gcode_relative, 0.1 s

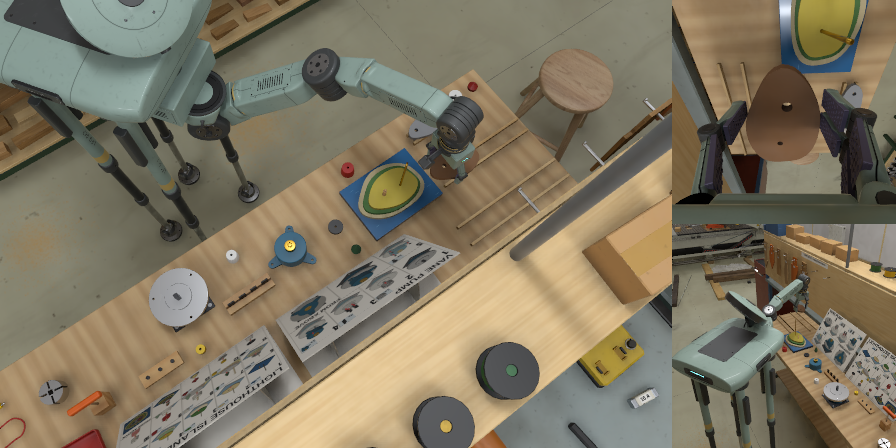R 854 35 251, 8 11 -99, -81 59 0, 78. Base. Camera 779 -568 1412, -10 30 -95, 94 35 1

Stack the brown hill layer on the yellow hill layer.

G91 G1 X0.0 Y0.0 Z0.0 A0.0 B0.0 C0.0 S67.0
M100 (base) -17.4 -11.0 -1.1
